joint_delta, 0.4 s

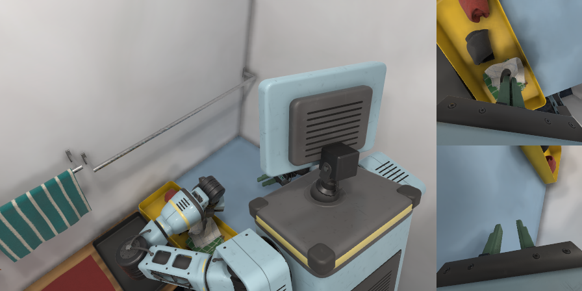R joints 22 23 -10 123 48 -75 64, 444 -157 84, 45 59 -67, 42 53 74, 30. L joints 85 45 -75 129 65 -98 55, 392 173 141, 16 1 -99, -41 -91 -8, 2. Torso joints 455. Base. Camera -122 456 1099, 60 -39 -70, -52 -85 2

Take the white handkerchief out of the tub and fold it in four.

L548488495507516471365501 B500500500
